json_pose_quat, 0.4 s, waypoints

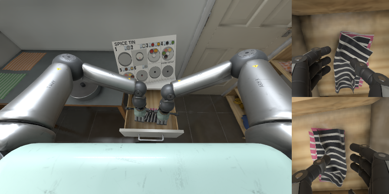R 365 -108 698, 5 0 -100, -100 8 -5, 40, tips 0 -30 145, 23 28 147, 0 28 146, -23 28 147. L 385 35 692, 2 0 -100, 99 -16 2, 39, tips 0 29 145, 23 -28 147, 0 -27 147, -23 -28 147. Base. Head 0 58. Camera 124 -1 1373, 53 0 -85, 0 -100 0
{"right": {"position": [0.365, -0.108, 0.698], "rotation": [0.016, -0.678, 0.735, -0.018], "gripper": 0.040, "thumb": [0.000, -0.030, 0.145], "index": [0.023, 0.028, 0.147], "middle": [0.000, 0.028, 0.146], "ring": [-0.023, 0.028, 0.147]}, "left": {"position": [0.385, 0.035, 0.692], "rotation": [0.005, 0.761, 0.648, 0.009], "gripper": 0.039, "thumb": [0.000, 0.029, 0.145], "index": [0.023, -0.028, 0.147], "middle": [0.000, -0.027, 0.147], "ring": [-0.023, -0.028, 0.147]}, "base": [0.000, 0.000, 0.000], "head": [0.000, 1.012]}

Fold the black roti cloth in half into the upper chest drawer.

{"right": {"position": [0.362, -0.109, 0.671], "rotation": [0.011, -0.678, 0.735, -0.012], "gripper": 0.039, "thumb": [0.000, -0.029, 0.145]}, "left": {"position": [0.385, 0.034, 0.672], "rotation": [0.003, 0.767, 0.641, 0.006], "thumb": [0.000, 0.030, 0.145]}, "head": [0.002, 1.012]}
